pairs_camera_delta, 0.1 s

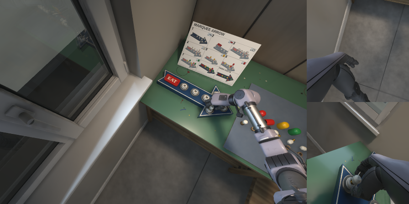R 358 32 890, 2 36 93, -95 -30 13, 34, tips 15 22 124, 23 71 125, 5 71 125, -11 40 66, -27 37 60. L -159 800 841, 30 90 30, 20 25 -95, 96, tips 15 12 123, 26 -105 124, 5 -106 125, -16 -106 122, -40 -102 103. Base. Camera 1733, 0 -36 -93

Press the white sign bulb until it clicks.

R: position x=-1 y=+0 z=-1 rotation rx=-0.5 ry=-9.9 rz=-24.1 grip=-12 thumb thumb_x=+0 thumb_y=+8 thumb_z=+0 index index_x=-1 index_y=-7 index_z=+0 middle middle_x=+0 middle_y=-5 middle_z=+0 ring ring_x=+0 ring_y=+0 ring_z=+0 little little_x=+0 little_y=+0 little_z=+0 | L: position x=+0 y=+0 z=+0 rotation rx=-0.1 ry=+0.0 rz=+0.2 thumb thumb_x=+0 thumb_y=+0 thumb_z=+0 index index_x=+0 index_y=+0 index_z=+0 middle middle_x=+0 middle_y=+0 middle_z=+0 | base forward=+0 left=+0 turn_left=+0.0
